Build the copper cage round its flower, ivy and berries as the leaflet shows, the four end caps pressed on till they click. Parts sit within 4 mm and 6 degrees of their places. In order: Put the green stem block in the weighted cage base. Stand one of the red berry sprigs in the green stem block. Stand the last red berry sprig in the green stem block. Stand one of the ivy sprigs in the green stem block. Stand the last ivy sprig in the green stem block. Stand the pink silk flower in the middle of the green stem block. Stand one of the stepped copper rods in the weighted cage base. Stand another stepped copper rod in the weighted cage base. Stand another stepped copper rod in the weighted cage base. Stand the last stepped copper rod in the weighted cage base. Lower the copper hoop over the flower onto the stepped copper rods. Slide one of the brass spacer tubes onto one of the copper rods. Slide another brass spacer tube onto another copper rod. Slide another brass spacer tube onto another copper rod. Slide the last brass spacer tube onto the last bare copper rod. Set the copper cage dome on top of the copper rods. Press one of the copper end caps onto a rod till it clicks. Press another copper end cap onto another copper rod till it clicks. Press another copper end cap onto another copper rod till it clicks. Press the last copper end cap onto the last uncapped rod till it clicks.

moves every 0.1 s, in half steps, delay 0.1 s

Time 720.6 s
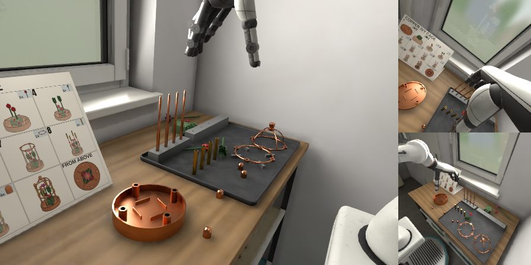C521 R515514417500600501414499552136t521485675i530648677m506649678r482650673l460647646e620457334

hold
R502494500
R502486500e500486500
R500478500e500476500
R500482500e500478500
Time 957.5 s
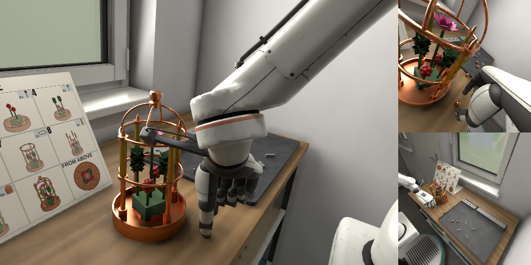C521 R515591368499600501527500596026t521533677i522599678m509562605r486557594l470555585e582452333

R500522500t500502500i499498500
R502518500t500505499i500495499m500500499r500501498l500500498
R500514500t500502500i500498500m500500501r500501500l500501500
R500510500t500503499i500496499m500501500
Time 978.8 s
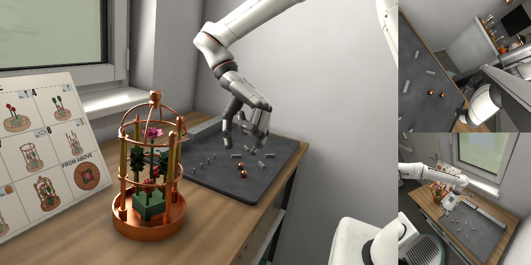C521 R538575426491596475594501467027t522533676i522601678m509562605r486557594l470555584e566467373

R530560526502488498500
R516546514
R507524505504498499500
hold
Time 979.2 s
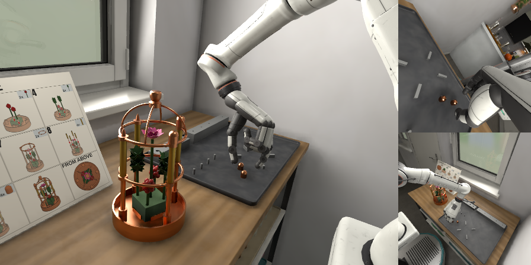C521 R544587431493596474596500473027t522533676i522601678m509562605r486557594l470555584e565471379

R500498498
hold
R502500498
hold
R502504498t500504500i500495500
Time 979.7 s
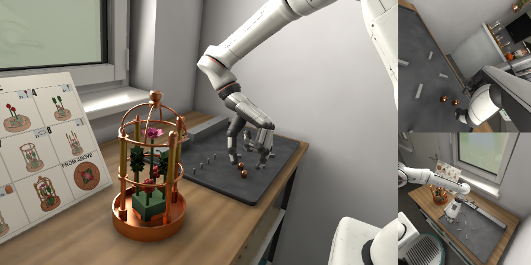C521 R544588431493597475596500474027t522533676i522601678m509562605r486557594l470555584e565471379

R502516498
R502524498i499495500
R500524498t499503501i499495500
R500520500t499503501
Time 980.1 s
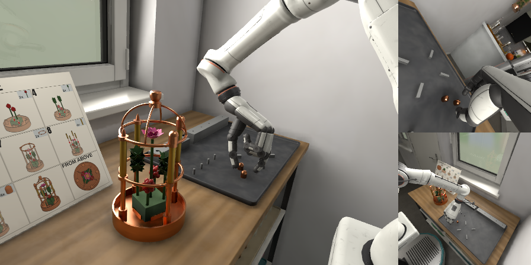C521 R544591431493597475596500474021t522536676i522597678m509562605r486557594l470555584e564472380

R502516500t500501500i500497499
R502512500t500502500i500499500
hold
Rt500501500
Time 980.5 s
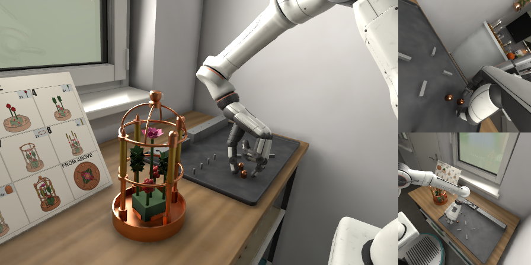C521 R544595431493597475596500474017t521539677i522593678m509562605r486557594l470555584e563474381

R502498498
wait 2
Rm499500500
R500498498
hold
Ri501500500
R502500498
hold
Rt500504500i500496500m499500500
